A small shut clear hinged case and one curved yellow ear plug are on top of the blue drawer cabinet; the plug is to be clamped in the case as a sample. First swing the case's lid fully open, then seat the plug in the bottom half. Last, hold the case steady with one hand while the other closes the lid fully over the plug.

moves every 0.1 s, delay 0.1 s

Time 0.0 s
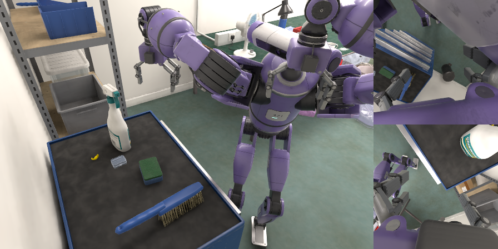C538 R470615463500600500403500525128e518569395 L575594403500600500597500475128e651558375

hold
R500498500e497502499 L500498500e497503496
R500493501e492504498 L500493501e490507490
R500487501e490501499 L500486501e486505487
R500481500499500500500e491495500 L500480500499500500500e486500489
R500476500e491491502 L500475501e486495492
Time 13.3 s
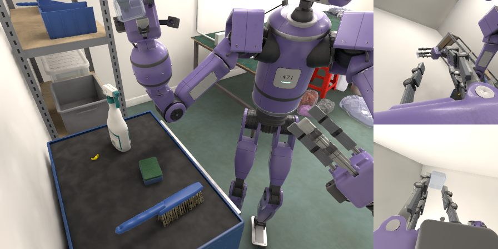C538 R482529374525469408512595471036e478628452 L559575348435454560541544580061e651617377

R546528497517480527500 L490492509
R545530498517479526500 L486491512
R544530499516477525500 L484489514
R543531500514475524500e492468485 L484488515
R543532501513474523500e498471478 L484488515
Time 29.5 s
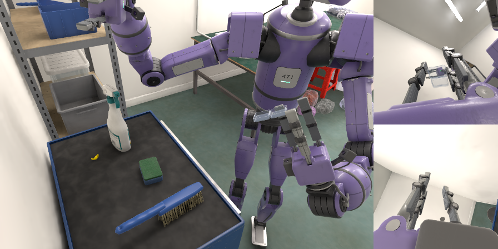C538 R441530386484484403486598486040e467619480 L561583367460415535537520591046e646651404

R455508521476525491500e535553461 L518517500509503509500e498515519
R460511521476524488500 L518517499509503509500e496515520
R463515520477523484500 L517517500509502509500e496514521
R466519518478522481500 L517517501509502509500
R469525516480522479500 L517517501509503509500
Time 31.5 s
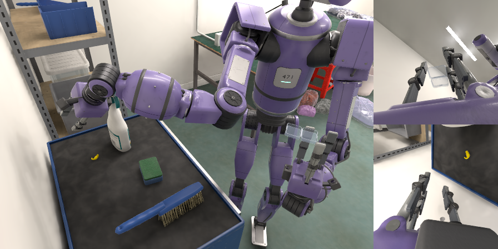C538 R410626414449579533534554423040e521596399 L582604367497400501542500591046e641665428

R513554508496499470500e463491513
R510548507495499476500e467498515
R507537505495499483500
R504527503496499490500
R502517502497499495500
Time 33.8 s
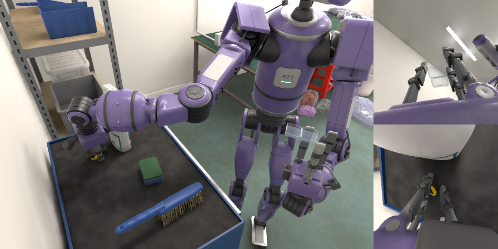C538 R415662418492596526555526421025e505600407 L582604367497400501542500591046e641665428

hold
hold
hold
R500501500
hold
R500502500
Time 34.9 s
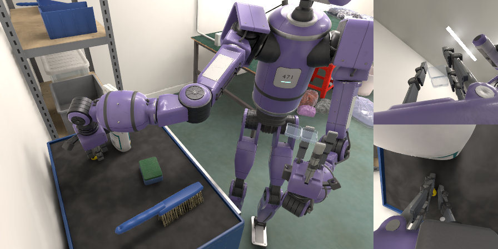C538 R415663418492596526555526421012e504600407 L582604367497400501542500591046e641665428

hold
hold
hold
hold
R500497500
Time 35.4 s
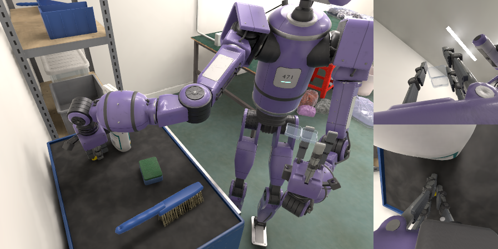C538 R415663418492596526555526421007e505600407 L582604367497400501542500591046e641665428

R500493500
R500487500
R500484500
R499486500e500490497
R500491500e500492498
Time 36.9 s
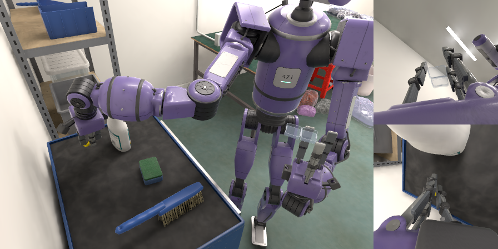C538 R412639416471591528552540424007e513593401 L582604367498400501542500591046e641665428

R484435488502492530500e537502486
R484433488501492532500e535507490
R484431487499491533500e532509493
R487431487498490532500
R491431487498488532500
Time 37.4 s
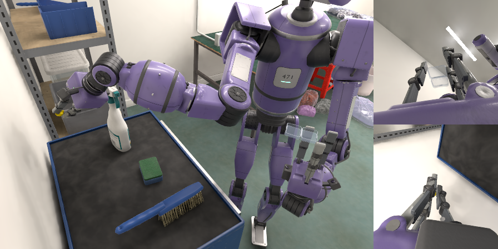C538 R404602409421559518532564430007e531596396 L582604367498400501542500591046e641665428

R494430487498487533500
R499431489498485534500
R504433490499484534500
R511436490502484533500e490549519
R517440490504483532500e476559530
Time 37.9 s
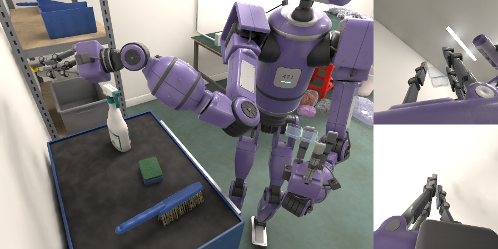C538 R405564403400502491508575435007e535611400 L582604367497400501542500591046e641665428

R523445489506481532500e465563542
R529449488508481532500e455559553
R536457486511480530500
R542464485513479529500
R548470483515479528500
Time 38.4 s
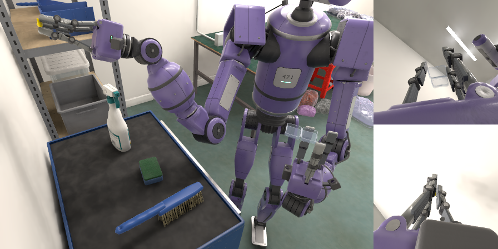C538 R423538396423455455484583446007e512639427 L582604367497400502542500591046e641665428

R553477481517479527500
R558483479519479526500e438501581
R561488477521479524500
R564494476522478521500
R566499476523478519500
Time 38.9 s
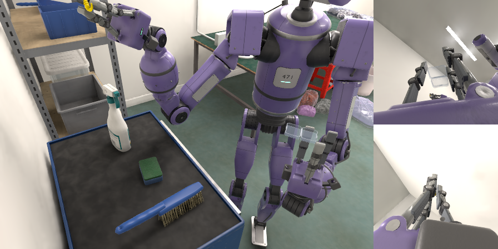C538 R455529385470453417462586465007e482637463 L582604368497400502542500591046e641665428

R568503476523478518500
R568506478524479515500
R568510480526479511500
R568513483527478509500
R566519486528479505500
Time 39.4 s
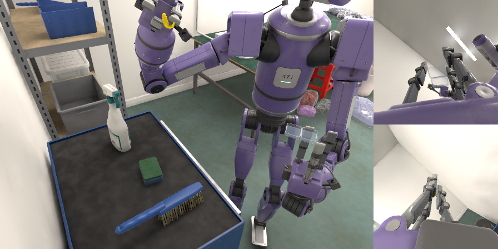C538 R493533374515494401450586487007e463608475 L582604367498400501542500591046e641665428

R563523489530480501500
R561526492532482499500
R558528494533484497500e499446474
R555531495533487497500e506457461
R554532495534489498500e513466448
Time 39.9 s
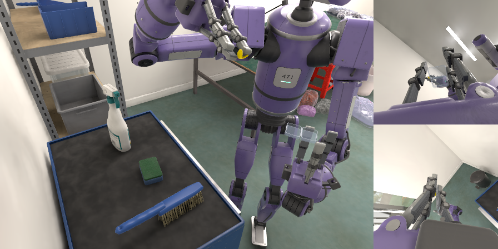C538 R527548369545546423451584522007e461578463 L582604368498400501542500591046e641665428

R555534495534492501500e521473437
R557534496534495505500
R556537497533498510500
R553536499530501515500
R547536501526504520500e549471444
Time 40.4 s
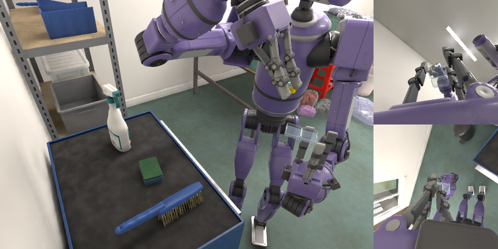C538 R557567367539587470439549562007e479565427 L582604367498400501542500591046e641665428

R540535502522506522500e549462458
R529533502517506521500e541463473
R519531502512505517500e532470483
R510529501507504511500e519487489
R504523500503502505500
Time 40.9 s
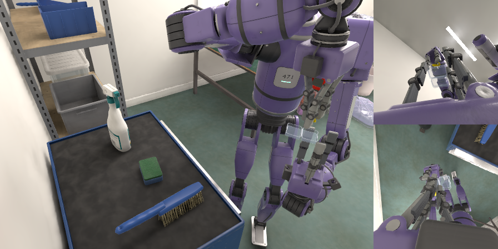C538 R572585368504600496437506577007e499549411 L582604367498400501542500591046e641665428

R501516500
R500510500500500500500
hold
hold
hold
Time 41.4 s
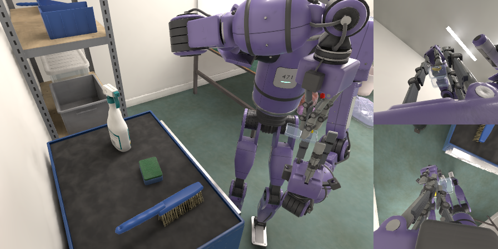C538 R572590368502600497437504578007e500551410 L582604367497400502542500591046e641665428

hold
R500502500
R500503500
R500505500
R500506500
R500506500
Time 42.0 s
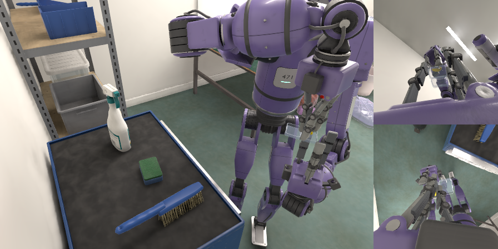C538 R572592368502600497437504578007e499552410 L582604367497400501542500591046e641665428

R500505500
R500504500
R500502500500500500513
hold
hold
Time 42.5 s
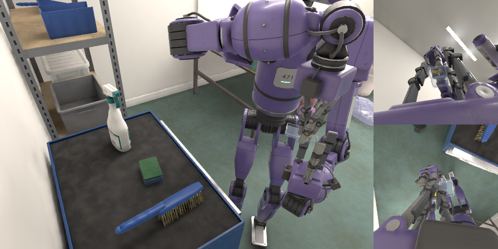C538 R572594368502600497437504578007e499553410 L582604367497400501542500591046e641665428

hold
hold
hold
hold
R500497500
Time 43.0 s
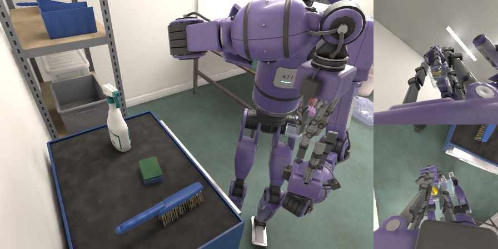C538 R572594368502600497437504578020e499553410 L582604367497400501542500591046e641665428

R500494500
R500490500
R500488500
R500489500e502489502
R500492500e502488503
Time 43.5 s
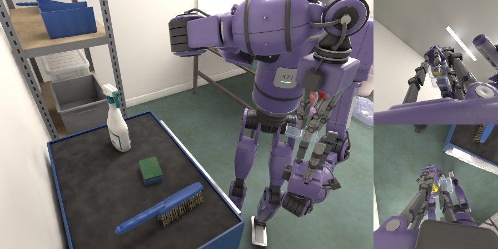C538 R572589368502600497437504578020e500550411 L582604367497400501542500591046e641665428

R500495500
hold
hold
hold
R498499501498499498520
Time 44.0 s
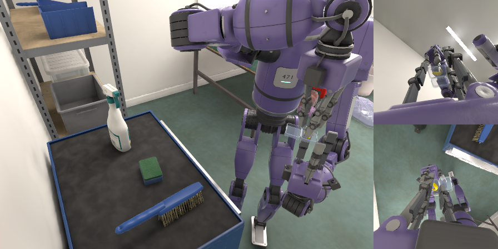C538 R572588368502600497437504578020e500548411 L582604367497400501542500591046e641665428

R496498502496498494500
R491497504494496489500
R488496505492495485500
R485494506490494481500
R484494507488492478500
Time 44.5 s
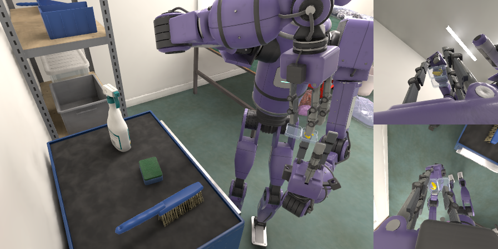C538 R567586370526595485435529570040e484554423 L582604367497400501542500591046e641665428

R483494508487492477500
R483496508486493478500
R486501508485493478500e467525556
R488506507485493478500
R490512507485494479500
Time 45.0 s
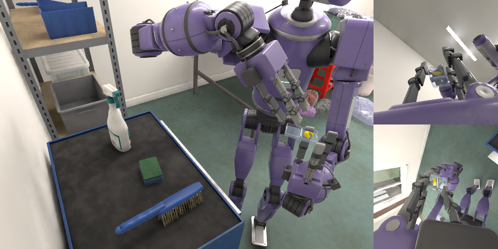C538 R559585375565569468448571548040e464569452 L582604367497400501542500591046e642665428

R492516507485495479500e485527550
R493519507485495480500e490530544
R494520506485496480500
R494521506485497480500
R493523506484497480500
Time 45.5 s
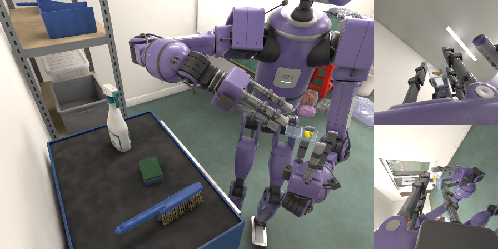C538 R555595379587529460477595520040e459591475 L582604367497400502542500591046e641665428

R494523505485498483500
R496525504488499486500
R500526502492499490500
R503527501496499494500
R507522498
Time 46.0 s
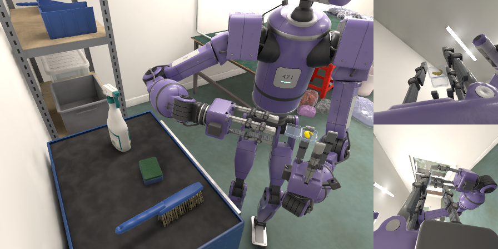C538 R553608380591500459500600500040e469624484 L582604367497400502542500591046e641665428

R510518495500500500500
R512511494
R513505494
R511502496
R508500497e499498494
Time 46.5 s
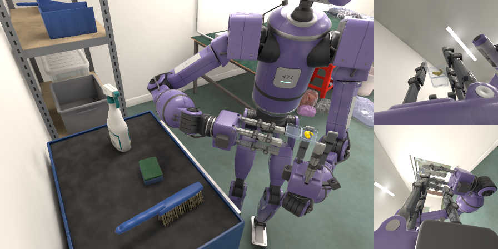C538 R560614378591499459500600500040e472628480 L582604367498400501542500591046e641665428

Re499497497
R501500499
hold
R500501500
hold
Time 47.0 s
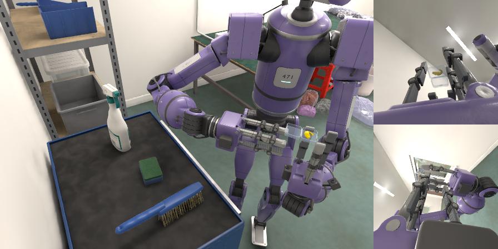C538 R561613377591500459500600500040e472628479 L582604367497400501542500591046e641665428

R500498500
R500496500
R500491500
R501487500
R501485500
R502484499
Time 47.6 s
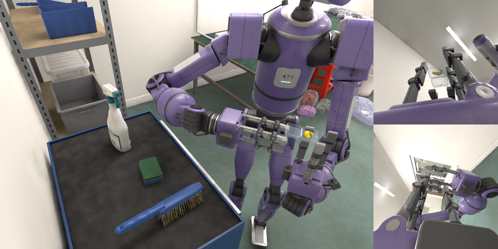C538 R561609377591500459500600500040e470625478 L582604367497400501542500591046e641665428

R504484498
R506485497e495490491
R508487496e496490490
R510488496e498492488
R512490495e499494487
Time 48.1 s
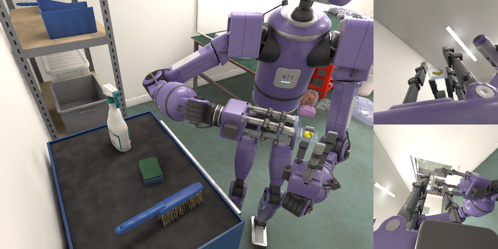C538 R564601376591500459500600500040e468620472 L582604367498400501542500591046e641665428

R514495494e500496486
R515496493e502497485
R515498493e502498485
R514501493e503499486
R514503494e503500488
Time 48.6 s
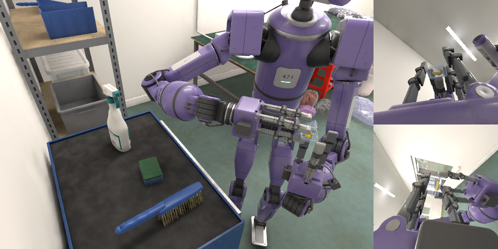C538 R572599372591500459500600500040e469618464 L582604367498400501542500591046e641665428

R511501495e503499490
R507502497e502499493
R503501498e500499497
Re500499499
R500500500
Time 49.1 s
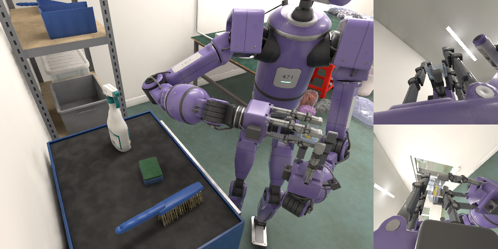C538 R576599370591500459500600500040e470618461 L582604367497400501542500591046e641665428

hold
R500500500500500500460
hold
hold
hold
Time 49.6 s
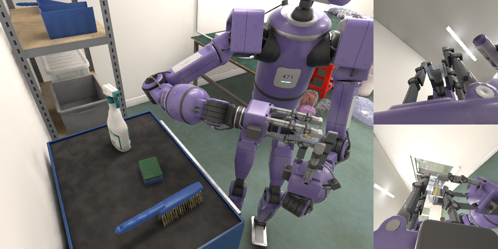C538 R576599370591500459500600500040e470618461 L582604367497400501542500591046e641665428

hold
hold
hold
hold
hold
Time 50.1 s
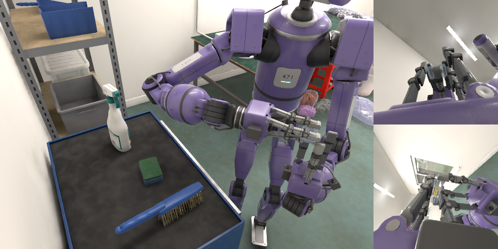C538 R576599370591499459500600499017e470618461 L582604367497400501542500591046e642665428

hold
R500502500
hold
R499503500
hold
hold
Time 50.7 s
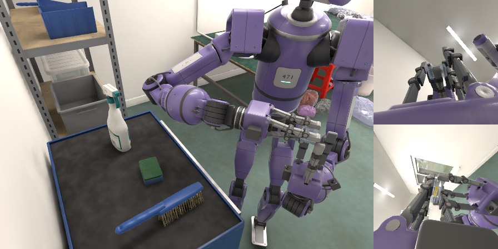C538 R576600370591499459501600499017e471619461 L582604367497400501542500591046e642665428

R500502501
hold
R500500500500500500500
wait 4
R500500500
hold
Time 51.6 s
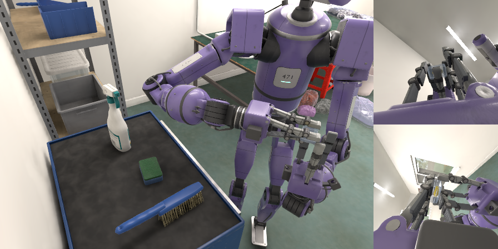C538 R576599370591499459501600499017e471619461 L582604367497400502542500591046e642665428

hold
hold
R500500500500500500528
hold
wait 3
R500500500
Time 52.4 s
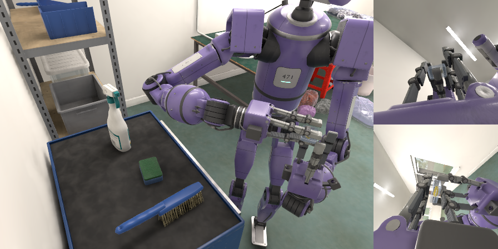C538 R576599370591499459500600499044e470619461 L582604367498400502542500591046e641665428

R499501501500500500504
R495502502
R490502505501500500500
R484500507
R480498509
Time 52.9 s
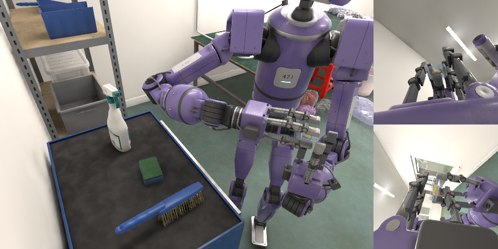C538 R573600372591500459500600500049e469619465 L582604367497400501542500591046e641665428

R478498510500501501500
R480496509501502504500
R485494506502503510500
R493492502503505516500
R501490499505506521500
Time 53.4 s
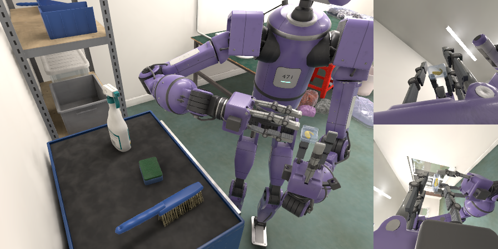C538 R563598376589510456490599502049e462603472 L582604367497400502542500591046e641665428

R504489499506506524500e489414487
R504488498506507526500e499437480
R505488497506507527500e505458470
R505488496507507526500
R506489495507506526500
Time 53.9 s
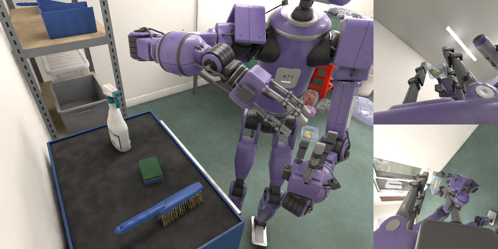C538 R565592375568553449446583516049e462572458 L582604368498400501542500591046e641665428

R508491495507506527500
R510493494508505527500
R512494495509505527500
R512495495509504526500
R513496495510503526500e550461452
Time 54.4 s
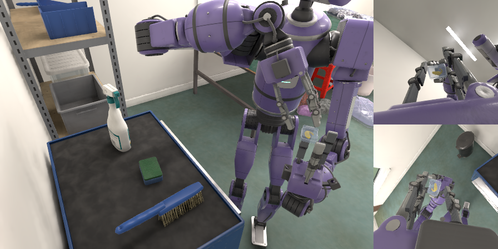C538 R570587372527585454416544532049e480555427 L582604367498400501542500591046e641665428

R512498496510503524500e551462461
R510501497508503521500
R507506498506502516500
R504510499504501510500
R502512499502501505500
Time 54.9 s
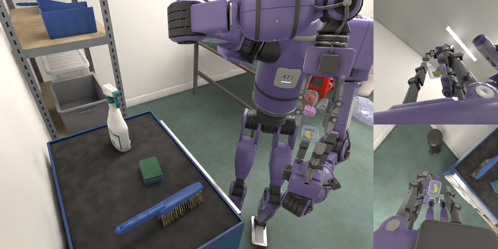C538 R575588370490594467409504541049e502543412 L582604367498400501542500591046e641665428

R501512500
R501510500
R500506500
R500503500500500499482
hold
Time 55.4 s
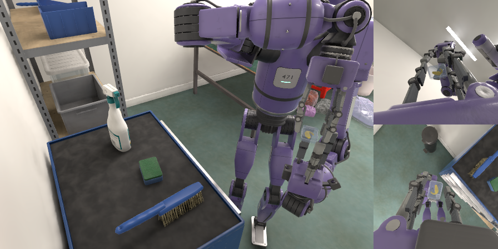C538 R575593369487594468409501541049e502545411 L582604367497400501542500591046e641665428

R500501500
hold
hold
hold
hold
R500500500500500500493
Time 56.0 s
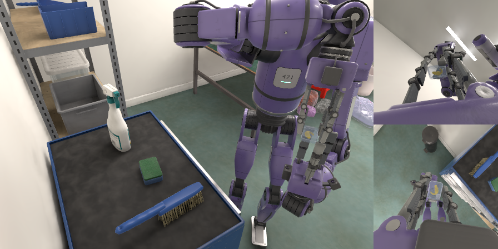C538 R575593369487594468409502542036e502545411 L582604367498400501542500591046e641665428

R500500500500500500504
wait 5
L500500500500500500518
hold
hold
hold
hold
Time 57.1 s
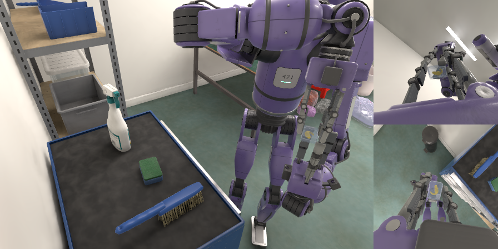C538 R575593369487594468409502542036e502545411 L582604367498400501542500591057e641665428

hold
R500498500
R500495500
R498491501
R493487501500501500500
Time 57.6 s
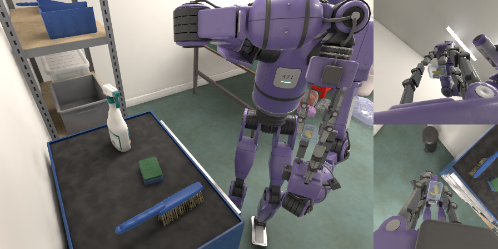C538 R575593369487594468409502541036e502545411 L582604367498400501542500591064e641665428

R484486502501502500500
R471488504501505500500
R459493506501507500500
R450501508501508500500e466502530
R445510509501510500500
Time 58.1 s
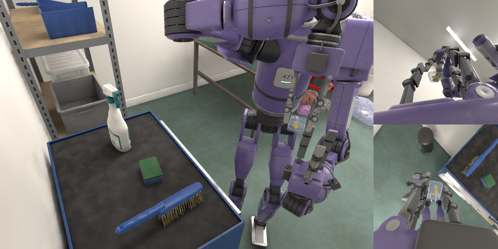C538 R561586371485594471413502549036e490544422 L582604367497400501542500591064e641665428

R444517510501511499500
R444522511501511500500
R444523512501512500500
R444525513501512500500
R444526513501512500500e477508542
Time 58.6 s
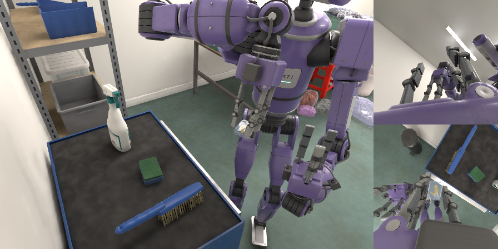C538 R529597377481595476425502566036e472551443 L582604367497400501542500591064e641665428

R444525512501512501500
R444525512501511501500
R444525512500511501500
R444526512500512500500
R445526513500512501500
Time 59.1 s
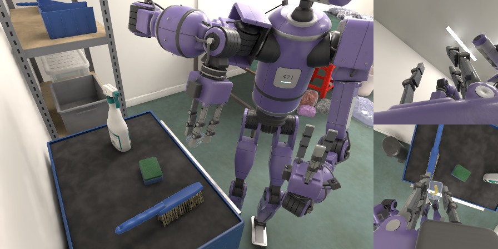C538 R501610383476595481439500580036e464554461 L582604367497400501542500591064e641665428

R447526514500511501500
R449527515500511501500
R451529516500511501500
R452530517499510502500
R453530519499510502500
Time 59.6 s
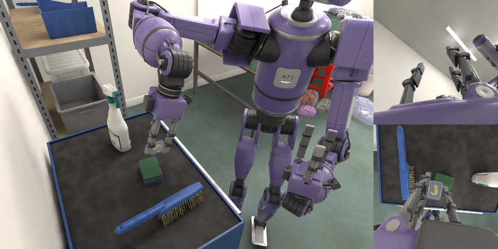C538 R469627392471595488460500592036e461556480 L582604367497400501542500591064e641665428

R456530519500510501500
R460530518500509501500
R465531516499508502500
R472530514499506501500
R480530512500504501500
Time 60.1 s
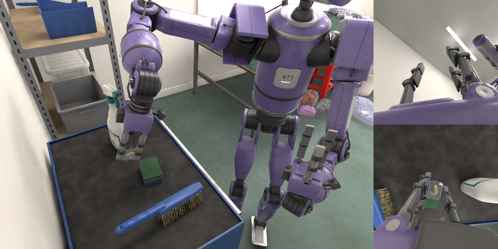C538 R447644402467594492476500597036e460558486 L582604367497400501542500591064e641665428

R488528509500502501500e499504498
R494525506e499504497
R497519503499501500500e499505496
R499517502e499505496
R499510500
